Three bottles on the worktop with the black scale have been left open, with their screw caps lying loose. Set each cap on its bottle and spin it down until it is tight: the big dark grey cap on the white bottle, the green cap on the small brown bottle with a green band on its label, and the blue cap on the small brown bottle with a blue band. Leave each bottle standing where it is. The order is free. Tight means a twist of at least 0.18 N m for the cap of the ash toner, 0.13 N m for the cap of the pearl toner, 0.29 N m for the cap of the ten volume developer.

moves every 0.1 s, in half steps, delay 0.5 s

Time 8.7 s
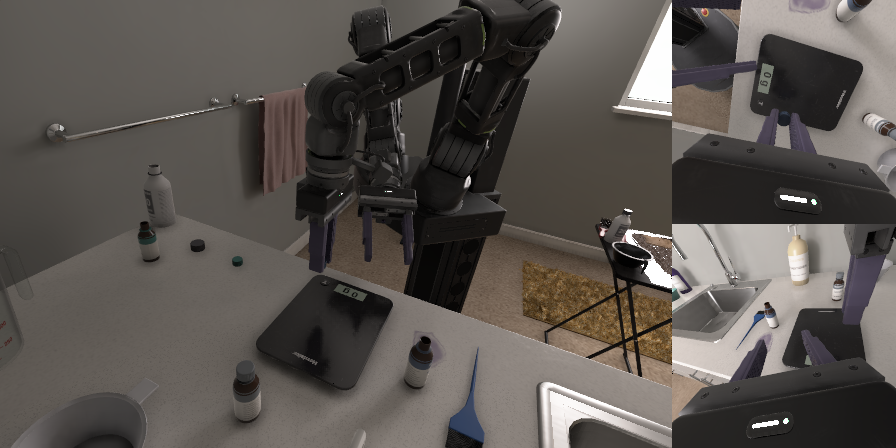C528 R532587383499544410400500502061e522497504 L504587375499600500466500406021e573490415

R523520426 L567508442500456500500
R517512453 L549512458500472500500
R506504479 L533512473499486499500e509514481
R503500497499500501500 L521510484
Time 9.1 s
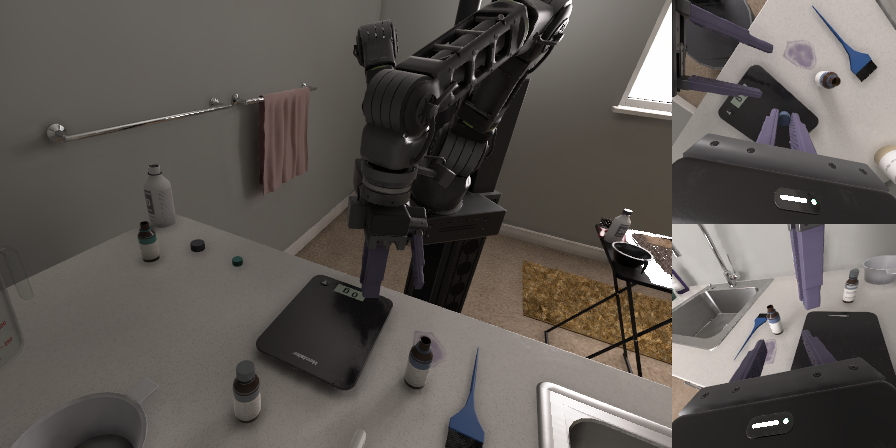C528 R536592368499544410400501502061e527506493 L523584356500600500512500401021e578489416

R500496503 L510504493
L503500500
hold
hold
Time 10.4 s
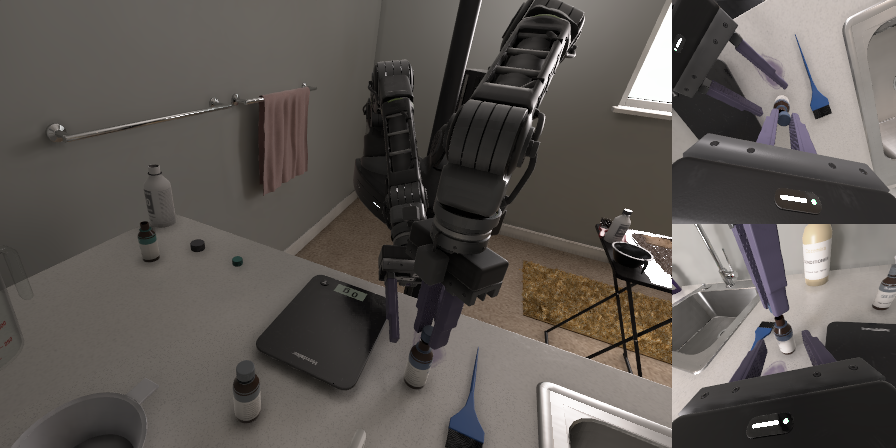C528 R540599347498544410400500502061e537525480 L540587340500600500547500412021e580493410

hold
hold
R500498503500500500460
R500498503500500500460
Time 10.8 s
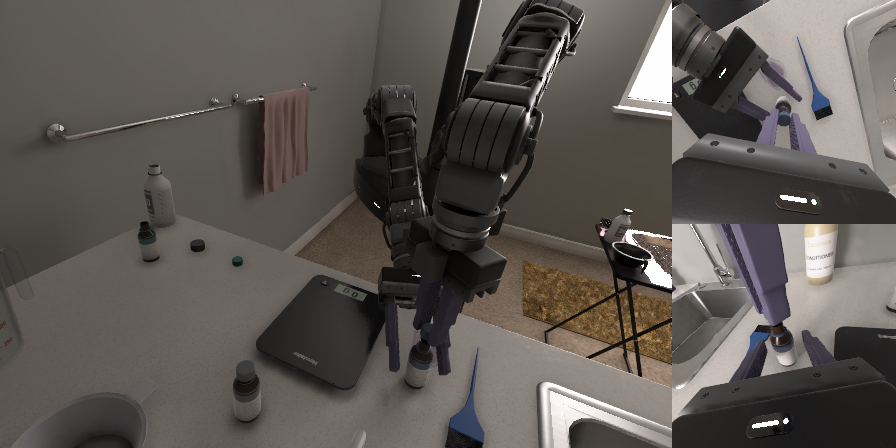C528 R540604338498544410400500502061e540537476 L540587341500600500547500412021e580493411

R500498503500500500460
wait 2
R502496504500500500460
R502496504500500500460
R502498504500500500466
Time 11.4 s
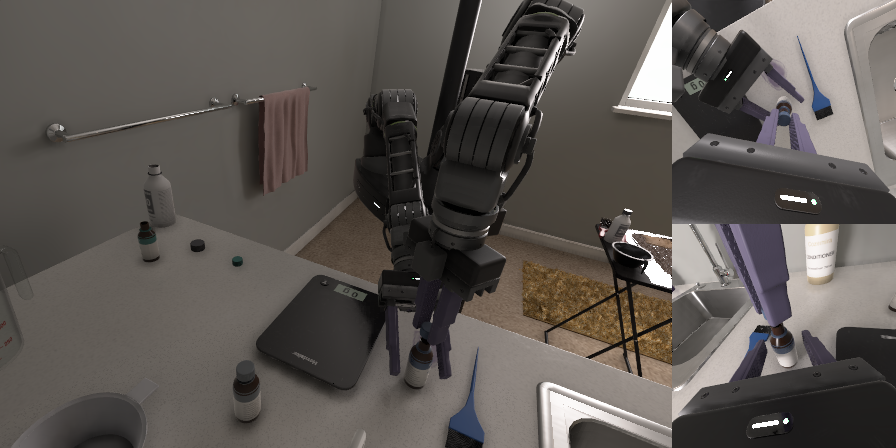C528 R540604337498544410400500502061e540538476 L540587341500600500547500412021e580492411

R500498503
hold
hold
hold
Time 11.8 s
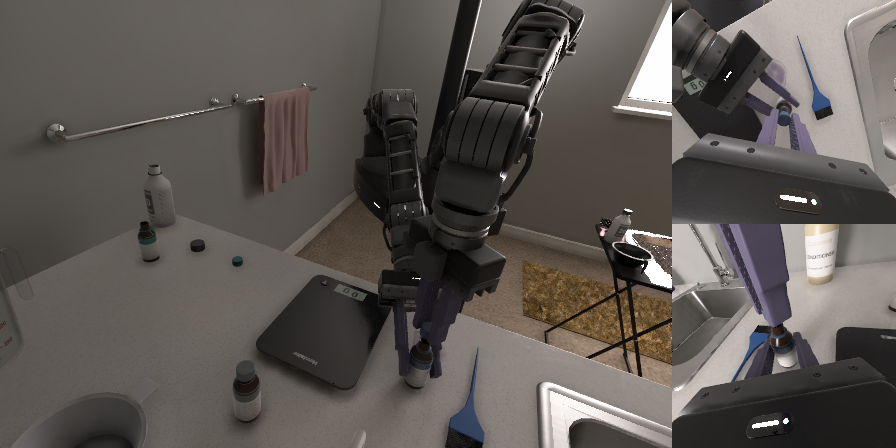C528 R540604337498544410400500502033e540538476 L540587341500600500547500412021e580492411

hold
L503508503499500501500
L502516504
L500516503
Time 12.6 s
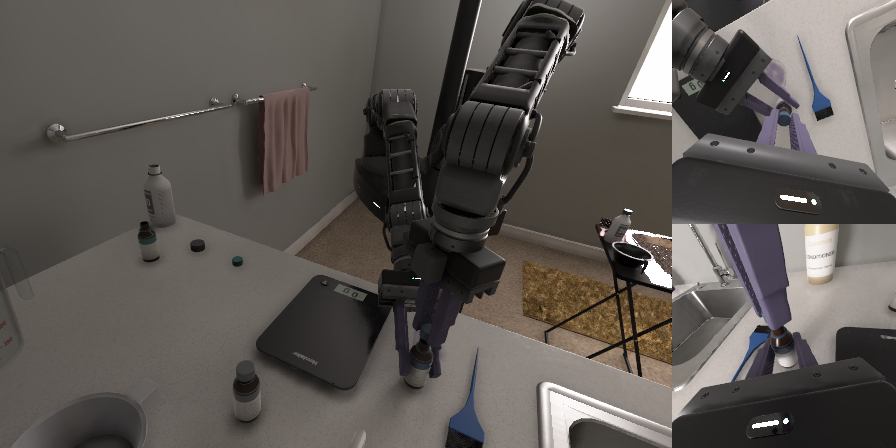C528 R540604337498544410400500502032e540538476 L540589341500600500547500412021e580492411

L500502503
L500504503
L502504504
L502502504500502500500
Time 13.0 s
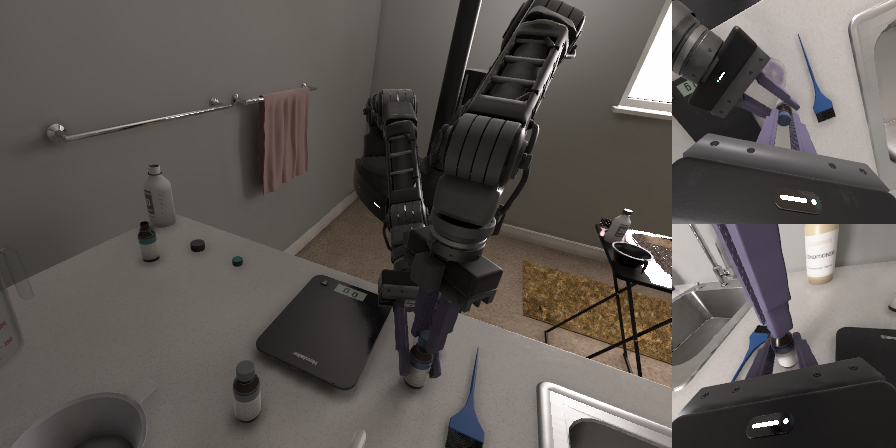C528 R540604337498544410400500502032e540538476 L540591341500600500547500412021e580493410

L503500503500514500500
L501500501500528500500
L503500503500550500500
L502500504500572500500
L502500504500584500500
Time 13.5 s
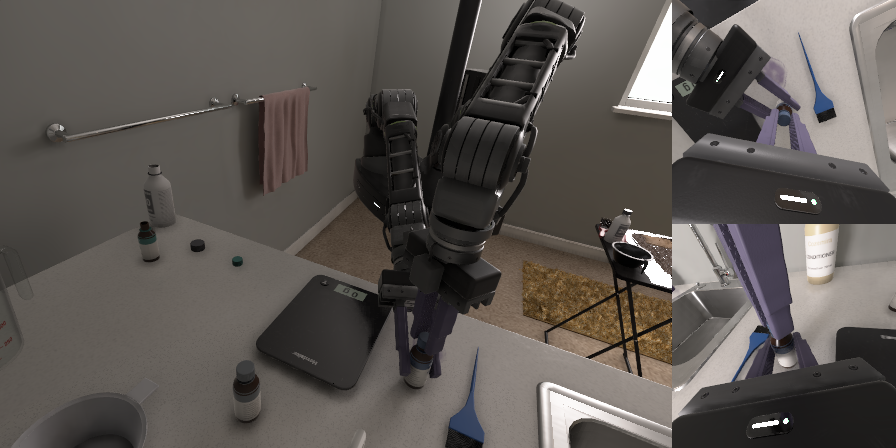C528 R540604337498544410400500502032e540538476 L540592341500600500547500412021e580493410

L500500503500590500500
R500498503500500500500 L500500503500592500500
L500500503500592500500
L502500504500592500500e510508493
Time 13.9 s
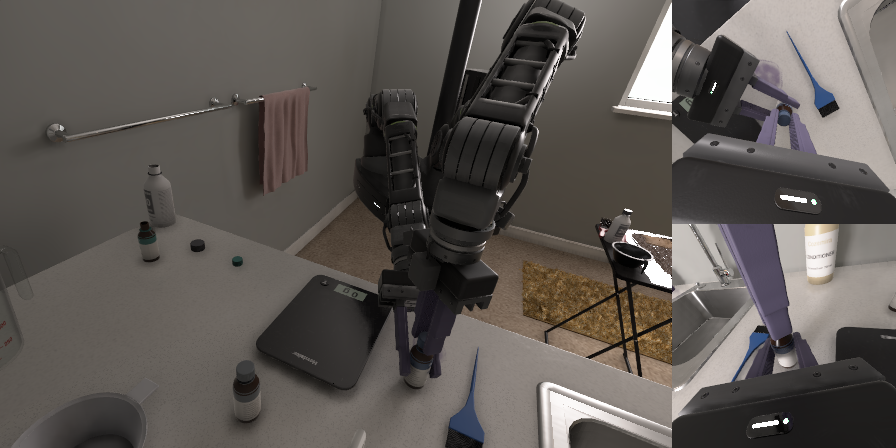C528 R540604337498544410400500502032e540538476 L540592341499600500526500403021e580493410

L502500504500592500500
L503500503500592500500
L502500504500592500500
L502500504500590500500
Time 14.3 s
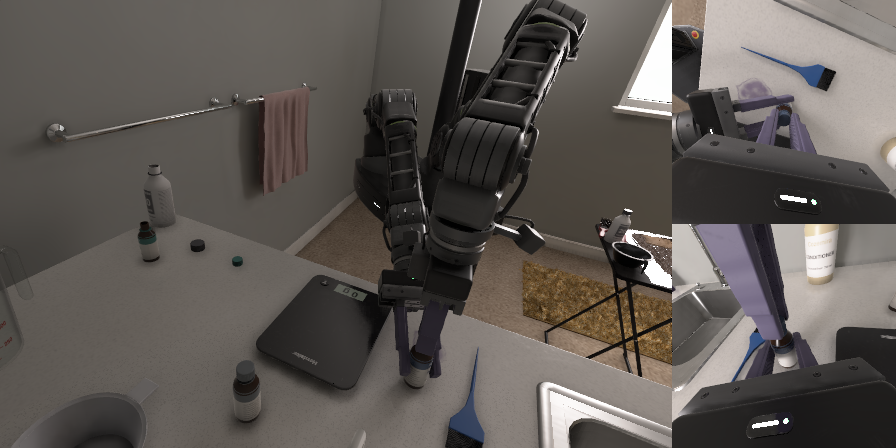C528 R540604337498544410400500502032e540538476 L540592341500600500460500409021e581494410

L502500504500590500500
L502500504500592500500e510508490
L502500504500592500500
L502500504500592500500
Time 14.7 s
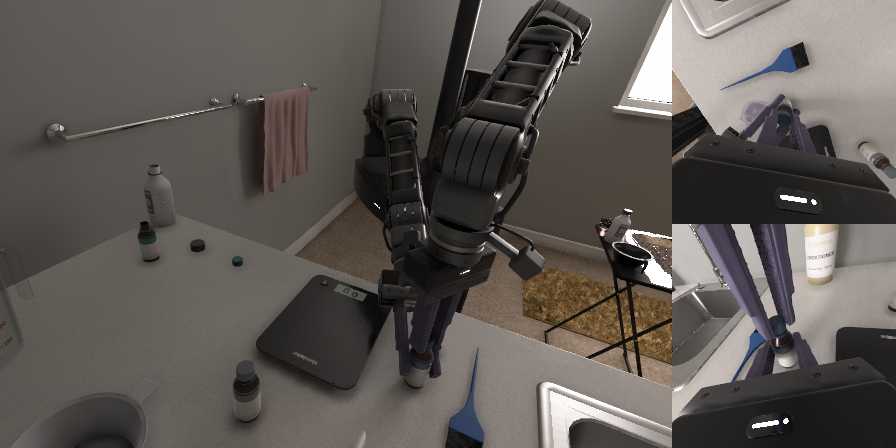C528 R540604337498544410400500502032e540538476 L540592341500600500410500457021e582495409

L502500504501592499500
L502500504501592499500
L503500503500592500500
L503500503500590500500e512508492
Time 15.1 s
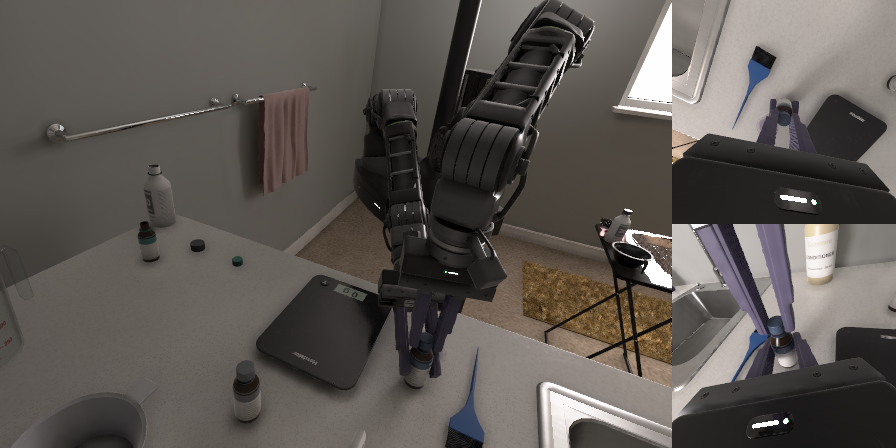C528 R540604337498544410400500502032e540538476 L540592341500600500403500526021e584495408

L503500503500590500500
L503500503500592500500
L503500503500592500500
L503500503500592500500e514510491
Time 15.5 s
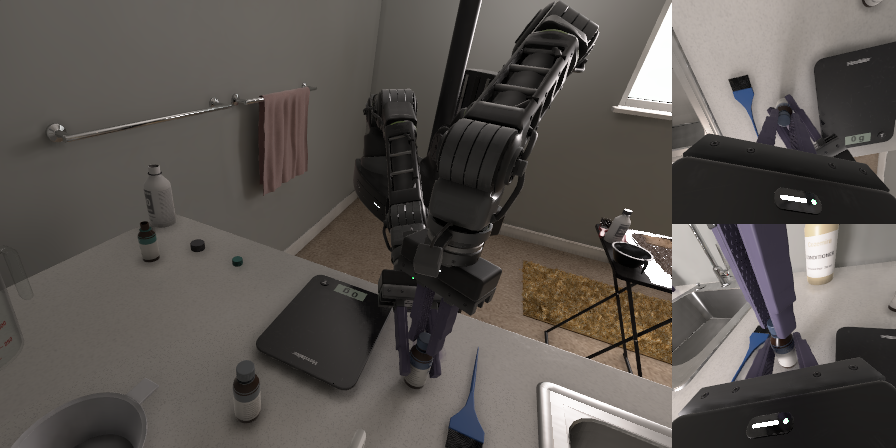C528 R540604337498544410400500502032e540538476 L540592341500600500443500582021e585496407

L503500503500592500500
L503500503500592500500
L503500503499590499500
L503500503499586499500
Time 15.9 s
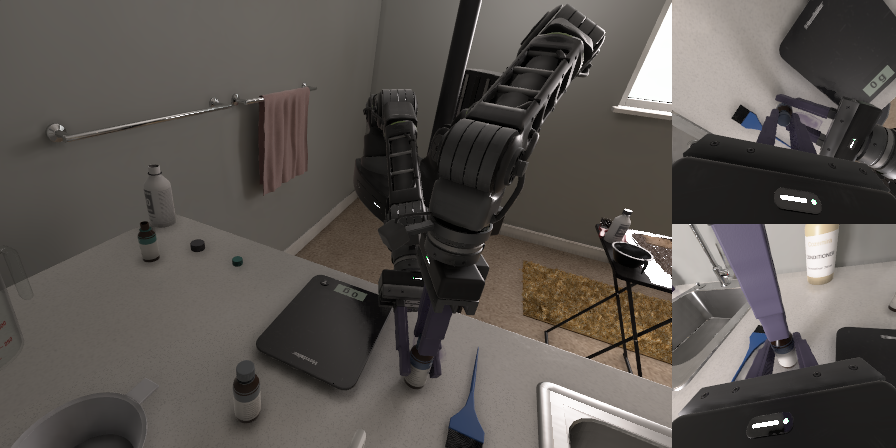C528 R540604337498544410400500502032e540538476 L540592341500600500510500599021e587497406

L503500503500582500500e515514489
L503500503500562500500
R503498503 L503500503500540500500
L501500501500520500500
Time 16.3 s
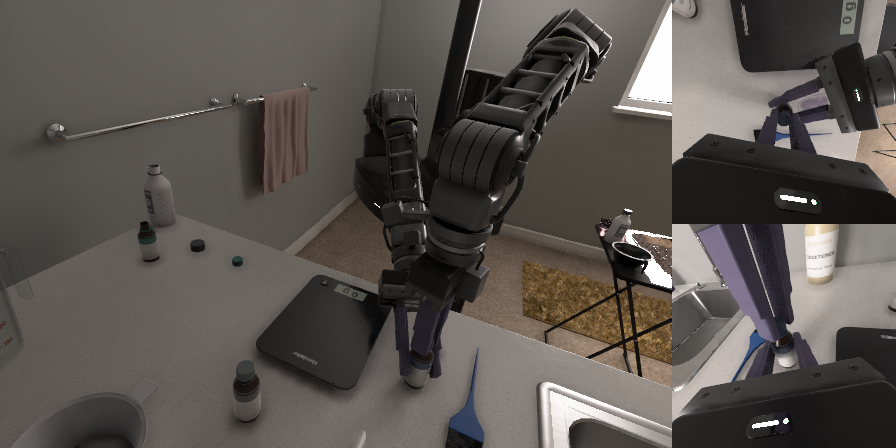C528 R540604337498544410400500502032e540538476 L540592341500600500572500569021e589498405

hold
hold
R503498503500498500530 L501500501499500499525
hold
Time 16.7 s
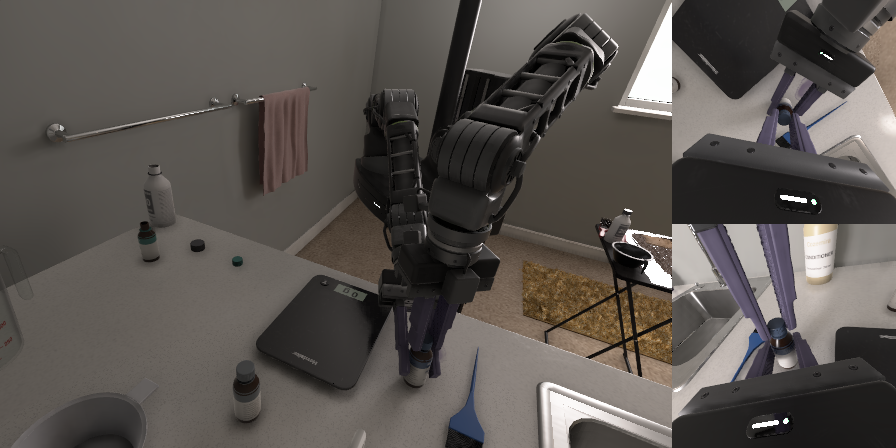C528 R540604337498544410400500503032e541538476 L540593342500600500598500519021e592500404

L503500503500502500500
hold
R500496503 L501500501
hold
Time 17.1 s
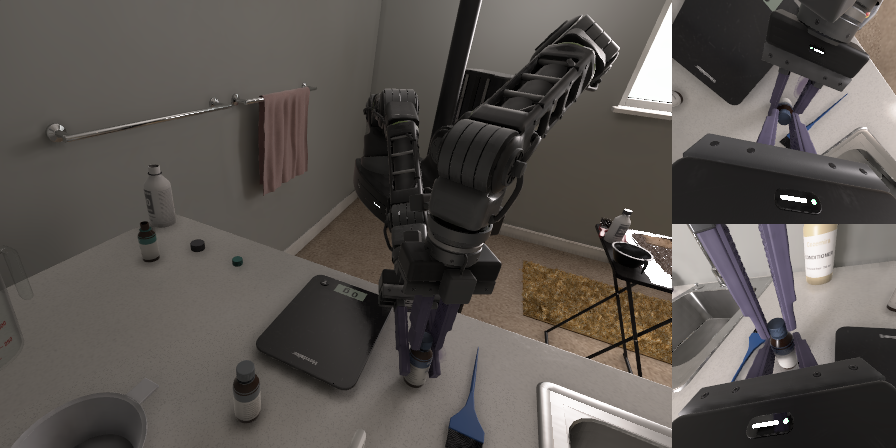C528 R540604337497544410400500503031e541538476 L540593342500600500599500510021e592500404

hold
hold
hold
hold
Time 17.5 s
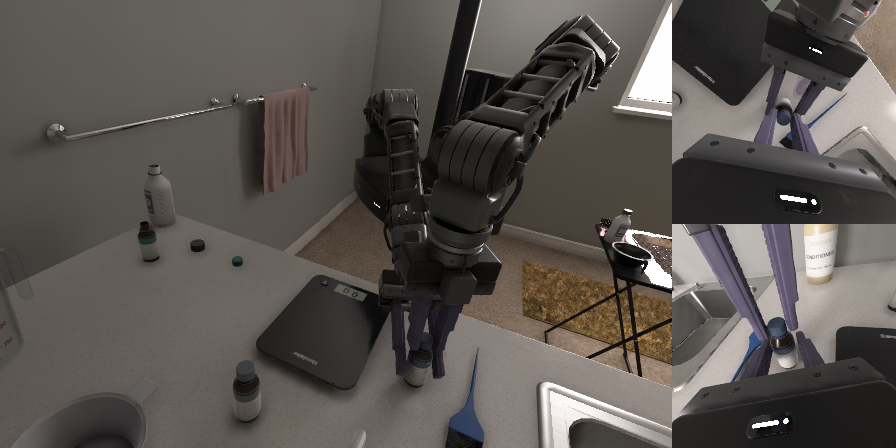C528 R540604337498544410400500502047e541538476 L540593342500600500600500510030e592500404

R501490520 L502480504
R500482538 L502460510500498500500
R494474554 L501440531503492500500
R483474563500502500500 L502428557504486501500
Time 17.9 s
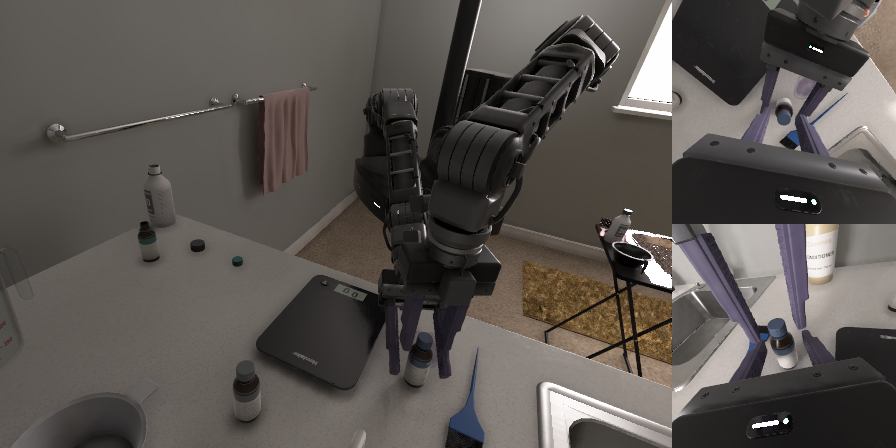C528 R540604337498544410400500502061e540538476 L540593341500600500600500510046e592500404

R453480566500508500500 L503420576506480503500
R419490564500512500500 L502420589508476500500
R400496561500512500500 L495424594510474501500
R392498558500512500500 L487428597510472504500e425462611
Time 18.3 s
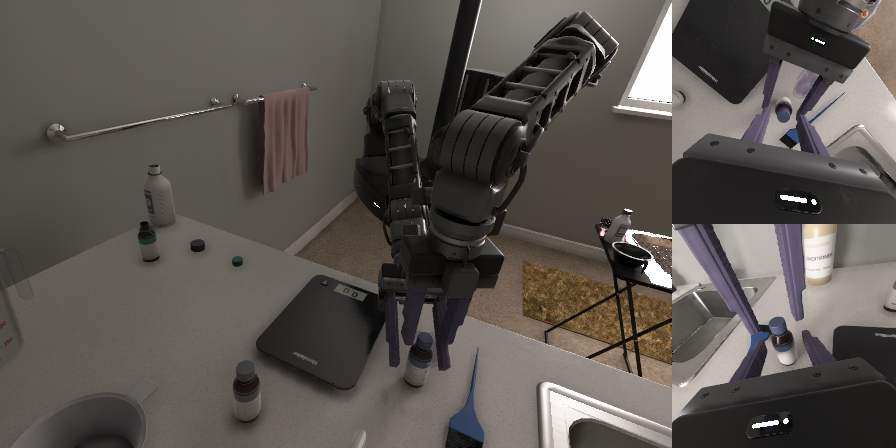C528 R540602341498544410400500502061e538532477 L540589342500600500599500510046e591498406

R392498558500514500500 L471436599512466505500e450480593
R395498558500514500500e445482533 L456448601514460505500
R395498558500514500500e445484536 L440464597514456508500e495492555
R392496558500514500500e449486537 L426476592515454511500e517494540
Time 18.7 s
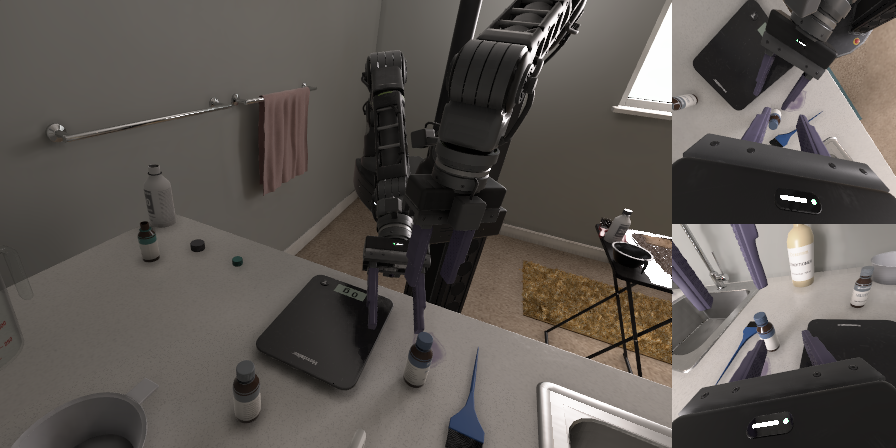C528 R530598355493544410400500507061e530518484 L540572357499600504597500525046e583484425

R395496558501514501500e452488537 L417488587516452512500e504498539
R395498558501514501500e455492537 L410496583513450512500e489500544
R393498559500514500500e458494537 L404504575512452514500e485504546
R393496559500514500500 L402512568511454515500e482506543
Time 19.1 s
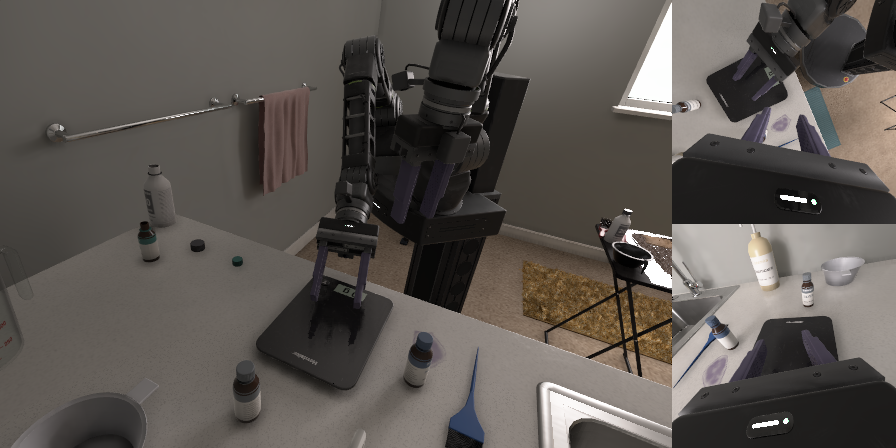C528 R506598368485544411401500517061e517512492 L534559378494599510587500549046e569478449

R395498558500514500500 L400526558509454514500e479506535
R393498559500514500500 L400536546506456514500e476506526
R393498559500514500500 L401548531503462514500e471506511
R395496558500514500500 L403560519502466513500e465508497
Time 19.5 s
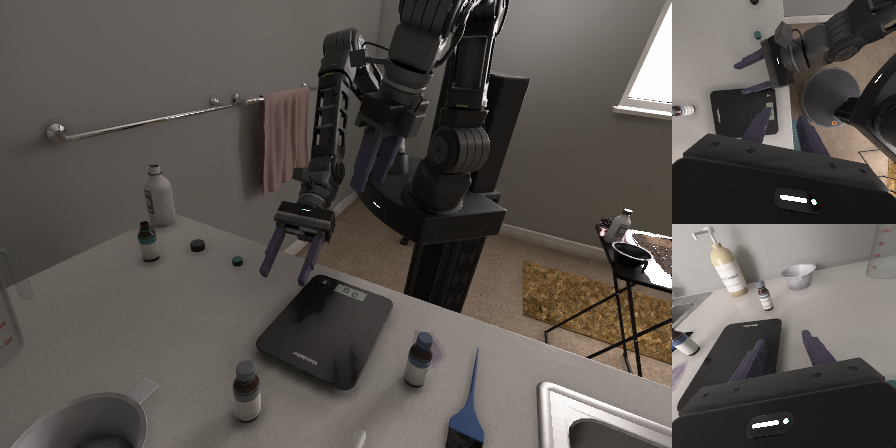C528 R482598380475544414404500528061e506510501 L516556397481597515564500577046e569477460

R395498558500514500500 L410570506502470513500e454510482
R393496559499514501500 L414574496500474511500e444514472
R398496558499514501500 L417576489499478510500e435520470
R404498553500514500500 L420578486499480510500e430528473
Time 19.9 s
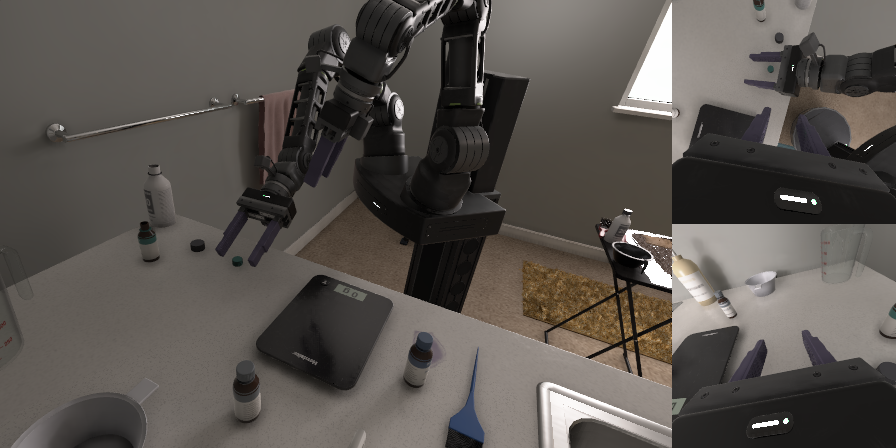C528 R458598394466544417407500538061e497509510 L493562409467593512534500594046e564479468

R428498542500510500500 L430574487500482508500
R454498529500506500500 L444566489499484507500
R479496514 L467550494497490506500
L489536498
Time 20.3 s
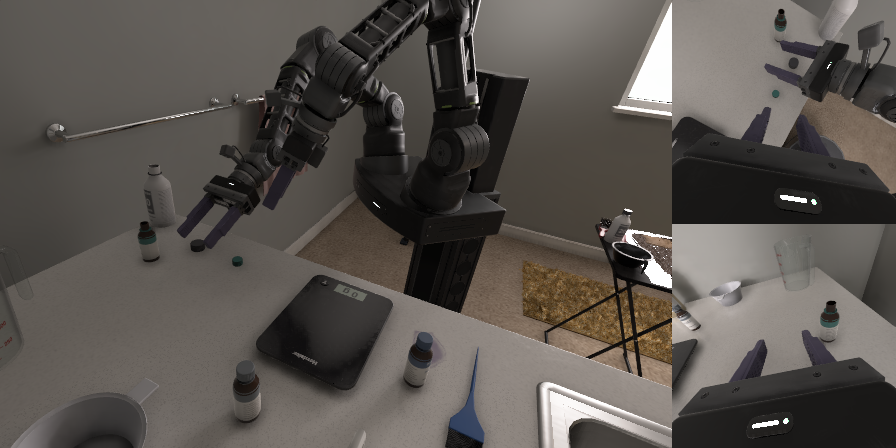C528 R434597407457544421412500547061e488511519 L473577411458590505511499599046e553481466

L500518500
hold
hold
hold
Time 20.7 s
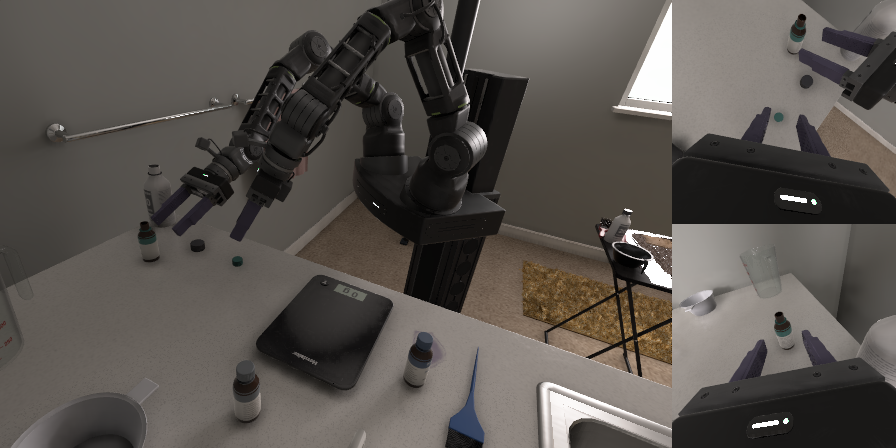C528 R417597416452544424416500554061e484514525 L457594409453588499497499600046e538488461

L500498500
hold
hold
hold
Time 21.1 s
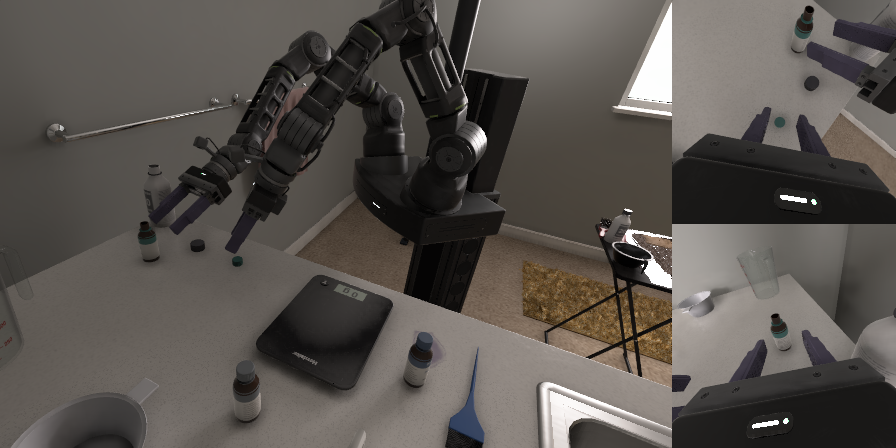C528 R416597416451544424416500554061e483514525 L455600408452588498496500600046e536489459

hold
hold
hold
R503498500
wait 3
L501510501e487508505
L503524500e474518511
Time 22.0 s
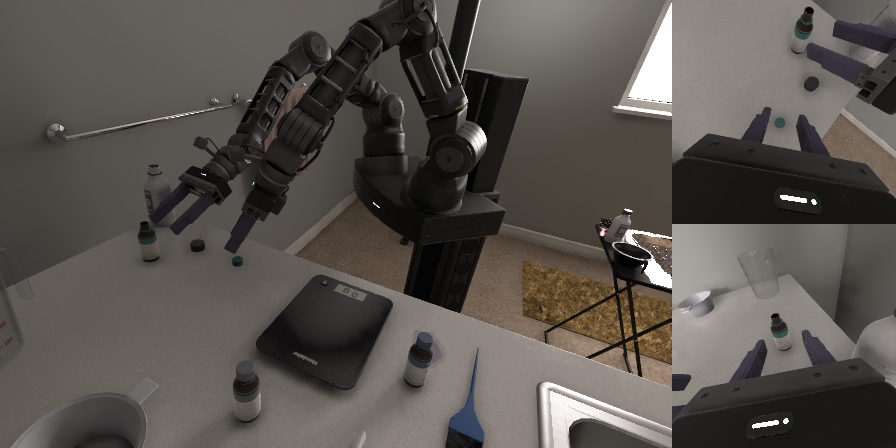C528 R416597416451544424416500554061e484514525 L455600408452588498496500600046e536489459

L503534500e457532526
L504538498e446544540
L503534500e452544537
L501522501e467536527
L503510500e482520513
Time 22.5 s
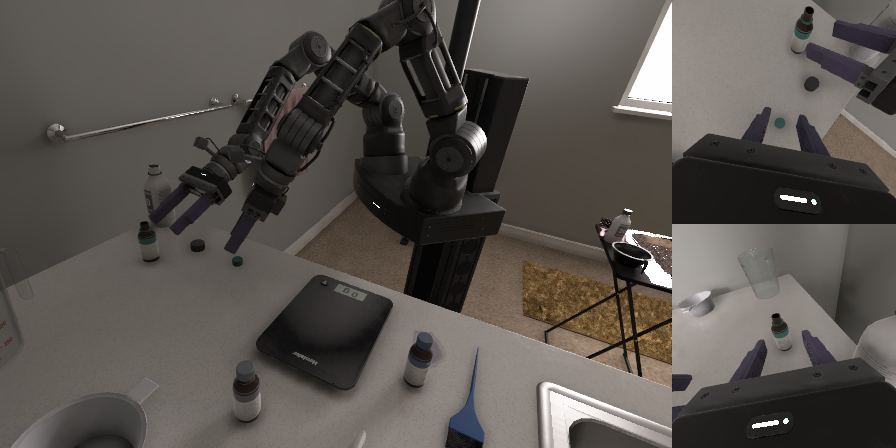C528 R416597416451544424416500554061e484514525 L455600408452588498496500600046e535490459

Le493508505
hold
hold
L500498500500500500460
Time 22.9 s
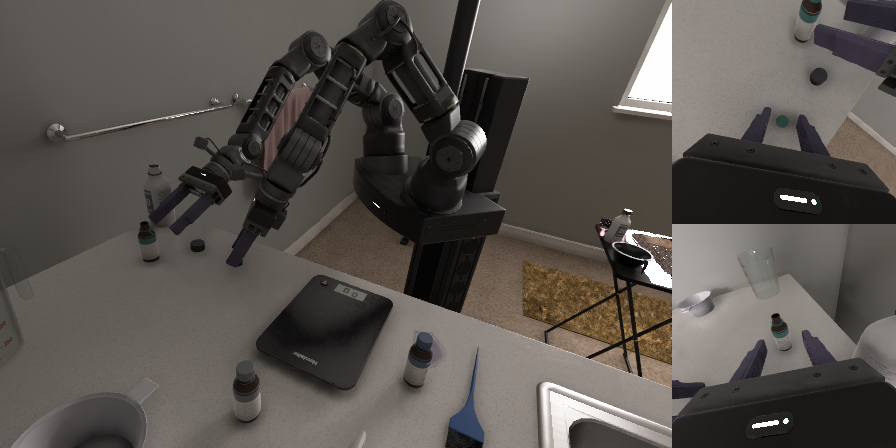C528 R416597416451544424416500554061e484514525 L455609408452588498496500600046e525498466

L501498501500500500460
L501498501500500500460
hold
hold
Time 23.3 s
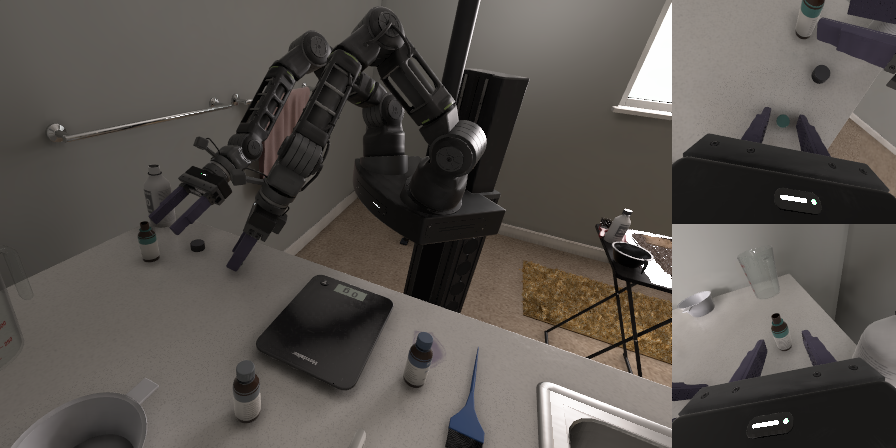C528 R416597416451544424416500554061e484514525 L456610408452588498496500600046e523500468

L501498501500500500464
hold
hold
hold
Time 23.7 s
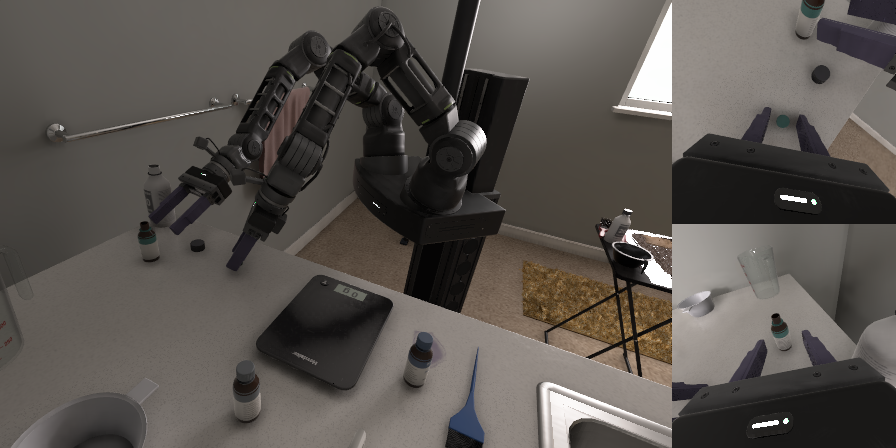C528 R416597416451544424416500554061e484514525 L455610408452588498496500600041e523500468

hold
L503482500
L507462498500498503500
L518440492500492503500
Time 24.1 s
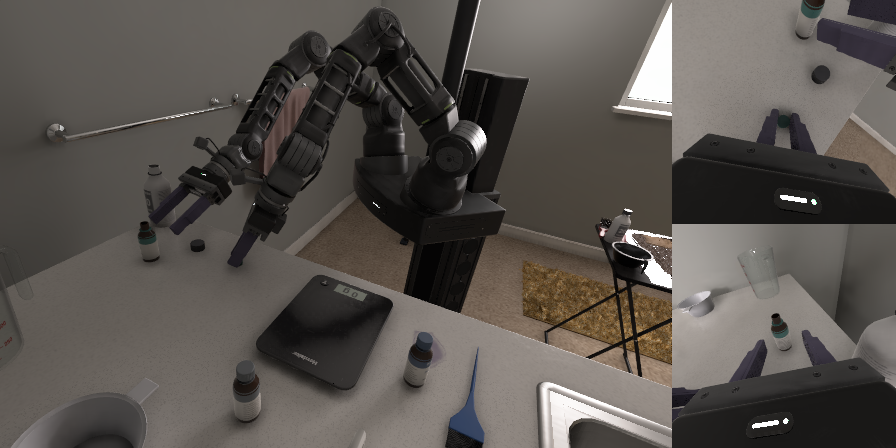C528 R416597416451544424416500554061e484514525 L455610408452588498496500600021e523500468

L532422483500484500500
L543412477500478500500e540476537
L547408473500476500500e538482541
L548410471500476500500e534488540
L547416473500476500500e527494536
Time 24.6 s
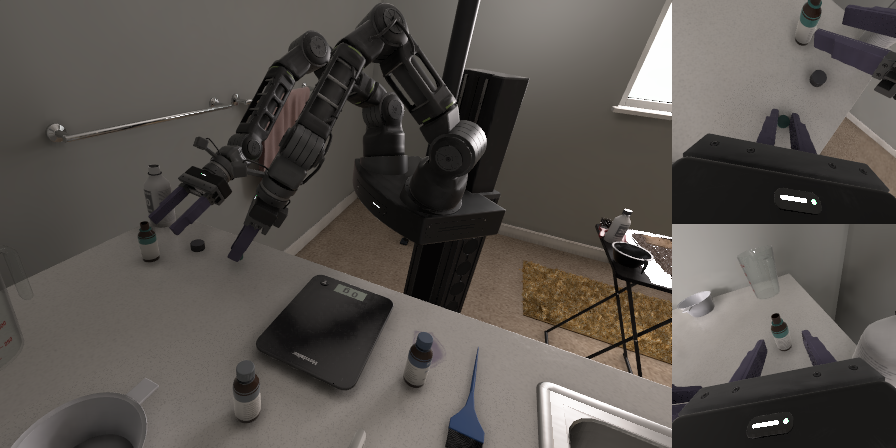C528 R416597416451544424416500554061e484514525 L456605407451587497494500600021e525499469

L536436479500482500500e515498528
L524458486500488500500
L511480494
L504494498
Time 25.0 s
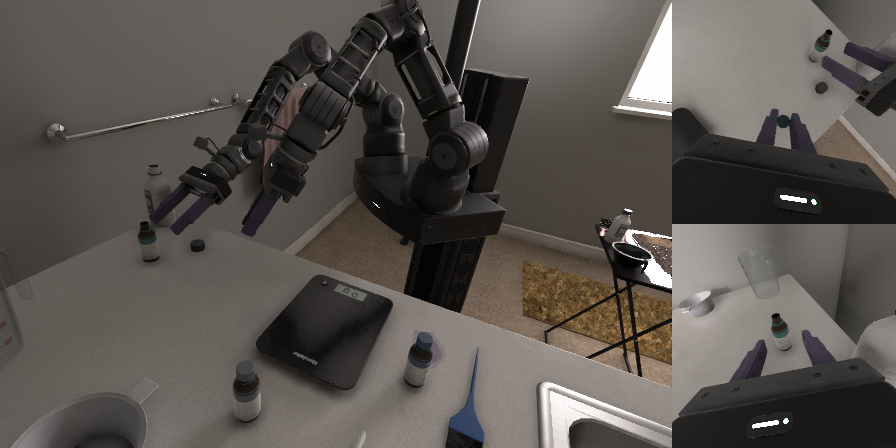C528 R416597416451544424416500554061e484514525 L465585402452587490478500598022e535493476

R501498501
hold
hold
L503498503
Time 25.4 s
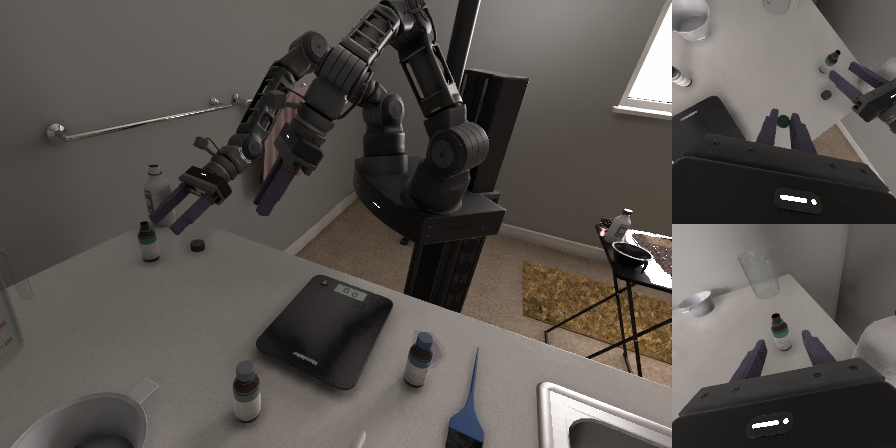C528 R416597416451544424416500554061e483514525 L472573397453587484467499594022e539491482

L505494507e509496502
L506490514e523488502
L509486519e534480499
L512482522e544476497
L514480524e555472491
L515480525500502497500e564470483
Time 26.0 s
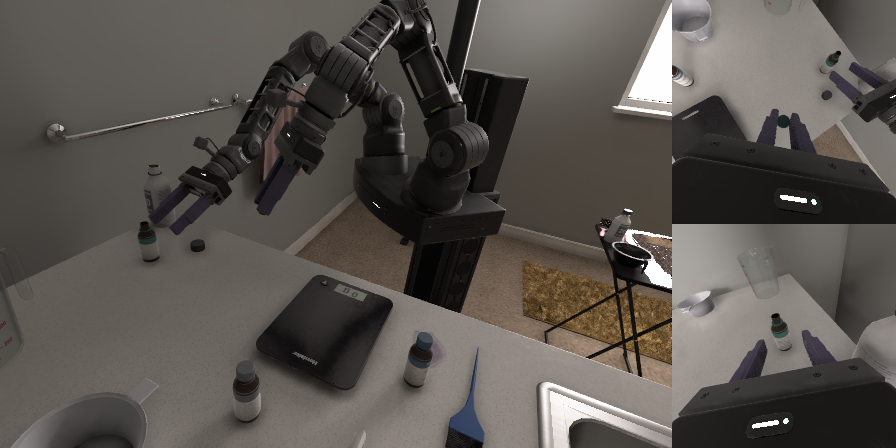C528 R416597416451544424416500554061e484514525 L472573397453587484466499594021e540491482

L519478523e571470476
L522476520e577470467
L522478518e579472456
L520482511e576478445
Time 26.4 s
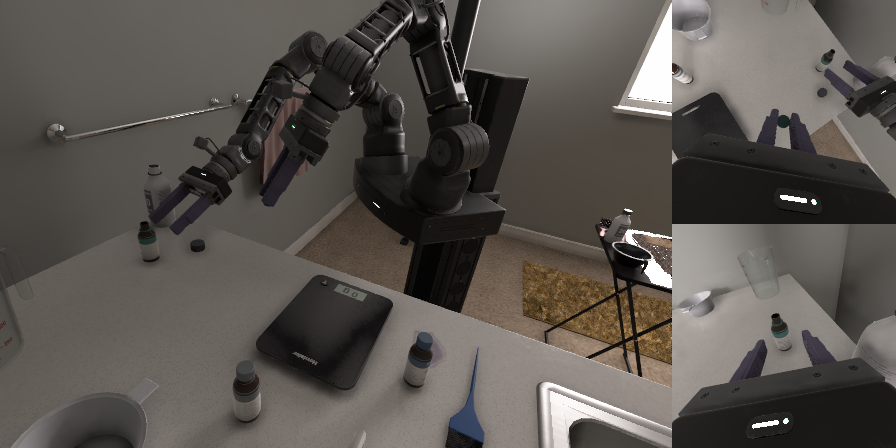C528 R416597416451544424416500554061e483514525 L474569402453587484467499594021e547487482

L517486502e568484435
L511490494500502497500e556490424
L495498482e532496412
L472510471500498497500e502502404
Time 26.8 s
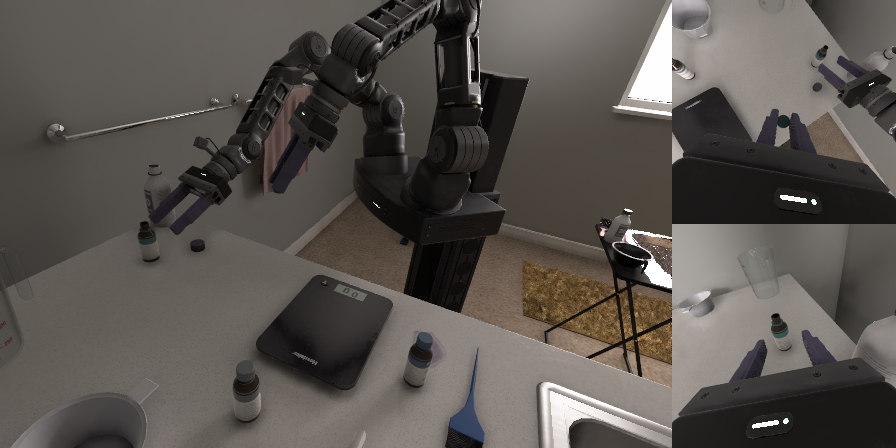C528 R416597416451544424416500554061e483514525 L478565406454587484467500595021e563481477

L461512475e492508403
L464510486e496514410
L469508496e499520415
L472506498
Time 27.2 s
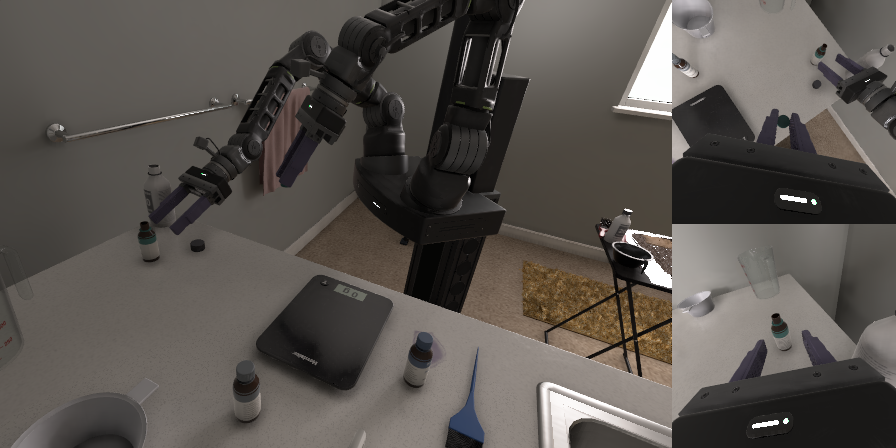C528 R416597416451544424416500554061e483514525 L481562406454588485468500595021e579477463

L472506498500498500500
L470506500
L469508501
L469510504
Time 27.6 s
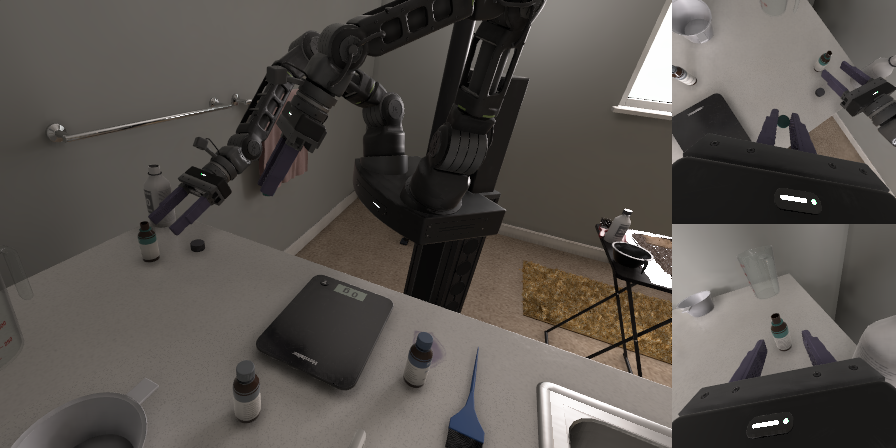C528 R416597416451544424416500554061e483514525 L472565401456588485467500594021e579478441

L469508507e473534450
L471506508e473532456
L476506508e475526468
L482504508e478520477
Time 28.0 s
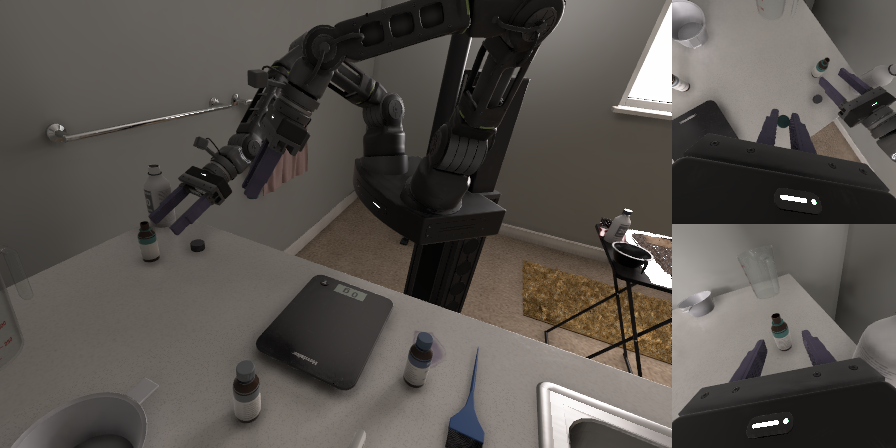C528 R416597416451544424416500554061e484514525 L465567401456588485467499594021e578485423

L488502508
L495500506
hold
hold
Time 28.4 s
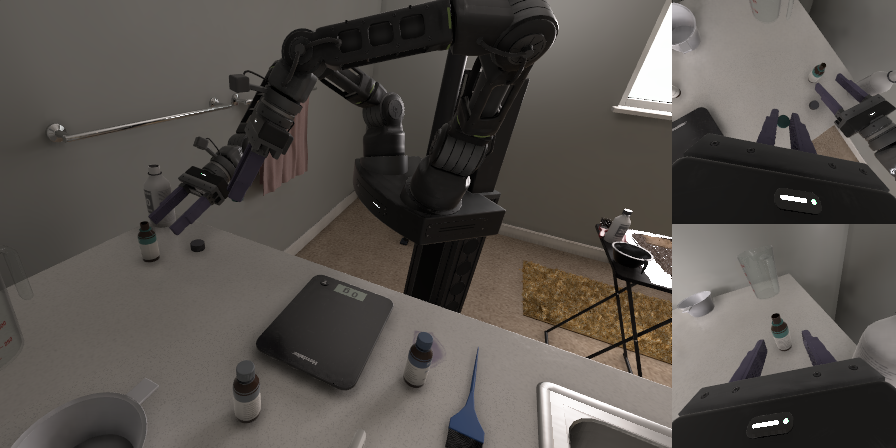C528 R416597416451544424416500554061e484514525 L458569402456588485467500594021e572492412

L490502502499494499500
L473508502499486499500
R500500503 L448516506499476501500
L428522507499466501500
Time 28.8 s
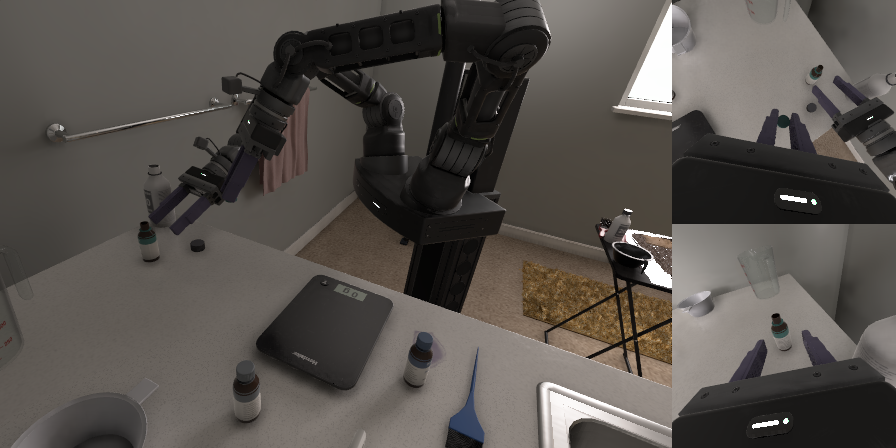C528 R416597416451544424416500554061e484514525 L456570403456588485466500594021e569495409

L414526508499458501500
L407528509499456501500e377560515
L406530511497454503500
L410532509497454503500e377558563
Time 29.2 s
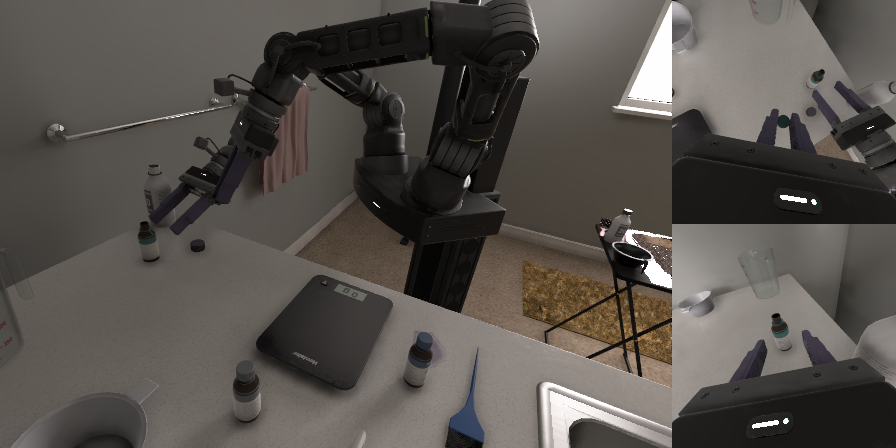C528 R416597416451544424416500554061e483514525 L451572403458589481459500591021e565497408

L415528509497458503500e385552587
L424522509497464503500e396556597
L444514508497472503500e421556585
L465508506497482503500e449546564
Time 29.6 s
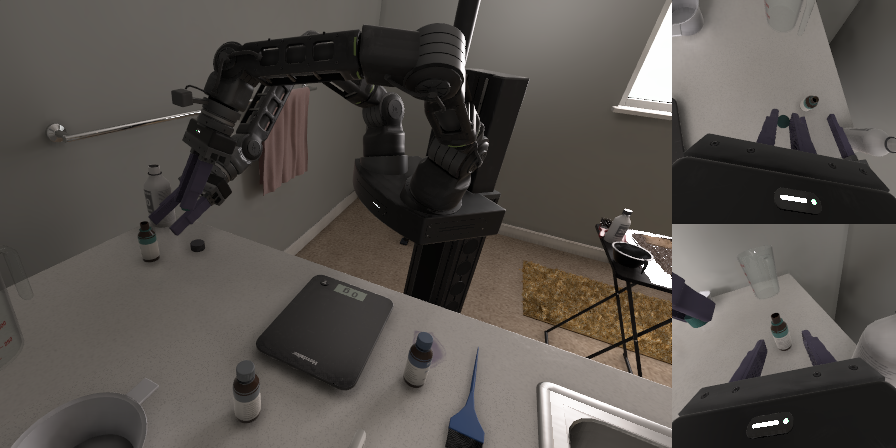C528 R416597416451544424416500554061e483514525 L432578404466589469433500574021e541507409

L485502502499492501500
hold
L503498500
hold
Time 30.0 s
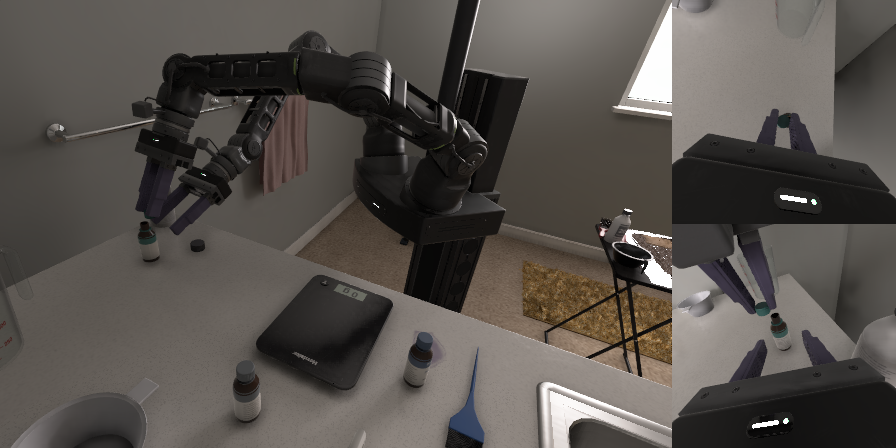C528 R416597416451544424416500554061e484514525 L414585406477588459414501551021e516520426

hold
hold
hold
L504500501
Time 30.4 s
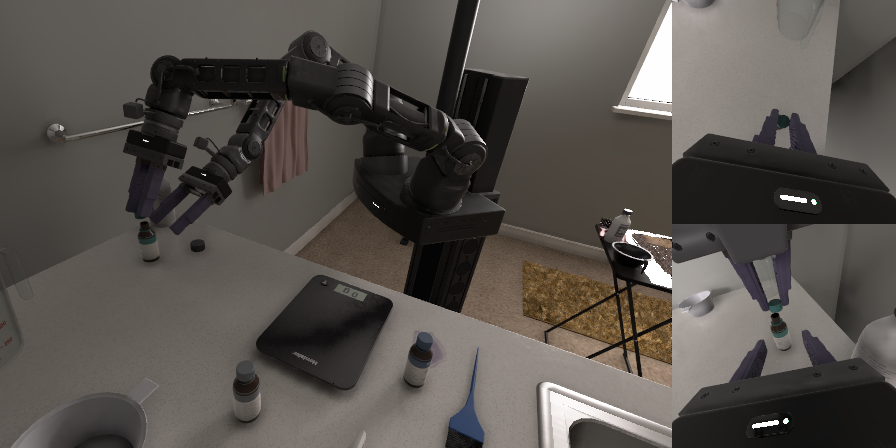C528 R416597416451544424416500554061e484514525 L410586406479588457411501546021e510526435

hold
L503498500
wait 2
R499504486 L504498501
R494512468500502500500 L507498501
R483520457 L508498497e507490501
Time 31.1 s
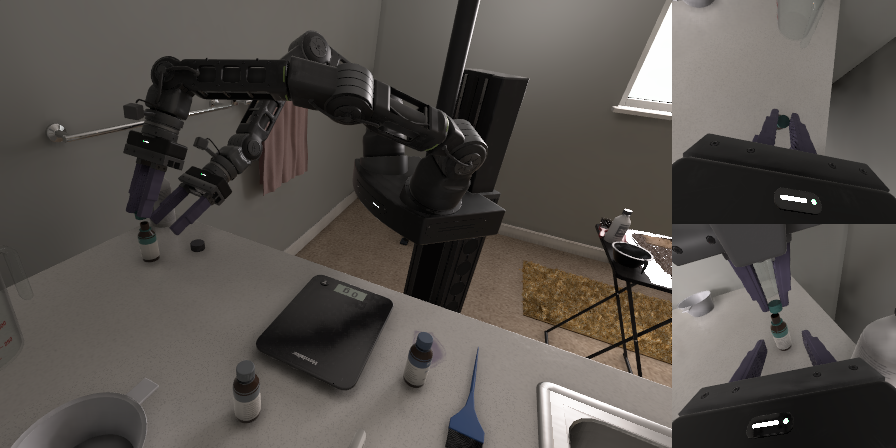C528 R416597416451544424416500554061e484514525 L410586406478588457411501546021e510526434

R476524453 L508498497e506490503
R479520461 L506496500501500501500e503494500
R485514475499500501500 L506498500
R492504488 L506496500
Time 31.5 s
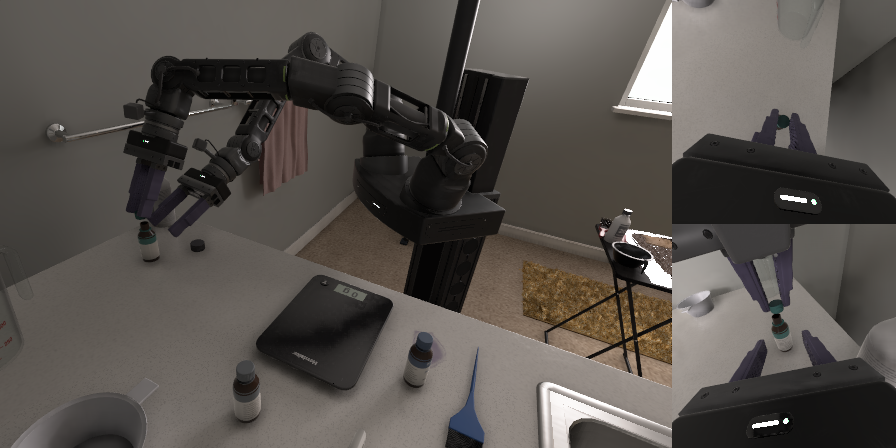C528 R416598414451544424416500554061e483515524 L410586406478588457411501546021e510526434

R499500499
hold
hold
R500498503500500500460
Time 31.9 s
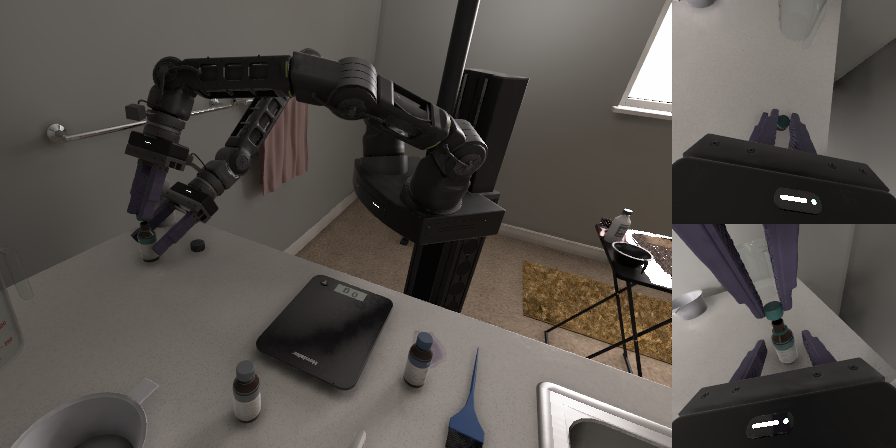C528 R411603404451544425416500555061e482525515 L411586405478588457411500546021e511523434

R501498501500500500460
R501496501500500500460
hold
hold
R501498501500500500460
